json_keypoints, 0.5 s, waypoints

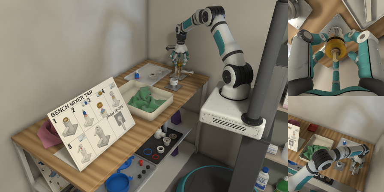R 539 -437 122, 0 0 -100, -21 -98 0, 68, tips 0 -42 147, 40 -13 147, 25 34 146, -25 34 147, -40 -13 147. Base. Camera -78 1150 871, 43 -73 -53, -87 -50 -1
{"arm": {"points": [538.9, -436.5, 242.0, 548.0, -393.5, 121.9, 529.8, -480.0, 122.1], "thumb": [0.0, -42.2, 146.5], "index": [39.7, -12.8, 146.7], "middle": [24.7, 33.8, 146.4], "ring": [-25.0, 34.4, 146.7], "little": [-40.0, -13.2, 146.7]}, "base": [0.0, 0.0, 0.000]}

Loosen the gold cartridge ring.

{"arm": {"points": [539.9, -435.6, 242.0, 569.6, -413.5, 121.8, 509.3, -458.5, 122.2], "thumb": [0.0, -34.2, 146.5], "index": [31.5, -9.9, 146.7], "middle": [19.6, 27.7, 146.3], "ring": [-19.9, 27.3, 146.7], "little": [-31.9, -10.1, 146.7]}, "base": [0.0, -0.1, 0.000]}
